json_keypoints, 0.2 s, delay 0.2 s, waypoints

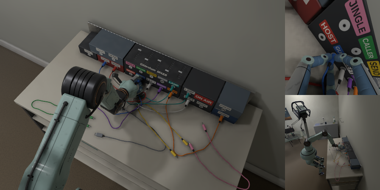R 671 79 28, 89 -1 -45, 22 -87 45, 9, tips 0 -10 144, 6 9 145, -16 2 147. Base. Camera 63 -262 1046, 46 24 -86, 48 -88 2
{"arm": {"points": [563.6, 79.4, 81.4, 667.8, 91.1, 21.2, 674.1, 65.9, 34.1], "thumb": [0.0, -10.1, 144.4], "index": [6.2, 9.2, 144.6], "middle": [-16.2, 2.1, 146.9]}, "base": [0.0, 0.0, 0.000]}

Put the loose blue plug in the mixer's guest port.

{"arm": {"points": [564.4, 79.2, 82.1, 665.9, 99.9, 16.6, 676.7, 56.9, 38.5], "thumb": [0.0, -22.5, 147.0], "index": [19.4, 12.2, 146.9], "middle": [-19.0, 11.3, 146.8]}, "base": [-0.3, 0.3, 0.000]}
